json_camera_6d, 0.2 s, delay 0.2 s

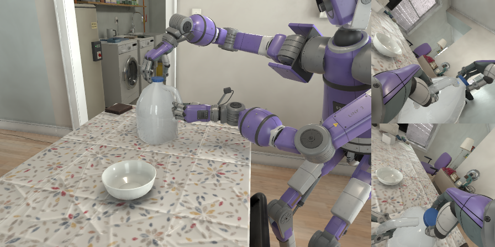R -108 -169 1017, -3 93 38, -88 15 -44, 42, tips 13 18 124, 21 75 125, 4 74 125, -12 67 122. L -35 -68 1014, -71 -24 66, 71 -25 66, 0, tips 15 -39 124, 22 -52 126, 4 -50 123, -12 -50 122. Camera 481, 3 -92 -38
{"right": {"position": [-0.108, -0.169, 1.017], "rotation": [0.470, 0.347, -0.812, -0.882, 0.154, -0.445], "gripper": 0.042, "thumb": [0.013, 0.018, 0.124], "index": [0.021, 0.075, 0.125], "middle": [0.004, 0.074, 0.125], "ring": [-0.012, 0.067, 0.122]}, "left": {"position": [-0.035, -0.068, 1.014], "rotation": [-0.011, -0.937, -0.349, 0.706, -0.255, 0.661], "gripper": 0.000, "thumb": [0.015, -0.039, 0.124], "index": [0.022, -0.052, 0.126], "middle": [0.004, -0.050, 0.123], "ring": [-0.012, -0.050, 0.122]}}

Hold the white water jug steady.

{"right": {"position": [-0.107, -0.170, 1.014], "rotation": [0.482, 0.338, -0.809, -0.876, 0.166, -0.453], "gripper": 0.046, "thumb": [0.013, 0.016, 0.124], "index": [0.021, 0.078, 0.125], "middle": [0.004, 0.077, 0.125], "ring": [-0.012, 0.070, 0.122]}, "left": {"position": [-0.036, -0.070, 1.014], "rotation": [-0.010, -0.938, -0.347, 0.707, -0.252, 0.660], "gripper": 0.000, "thumb": [0.017, -0.056, 0.118], "index": [0.020, -0.039, 0.121], "middle": [0.004, -0.051, 0.123], "ring": [-0.012, -0.049, 0.121]}}
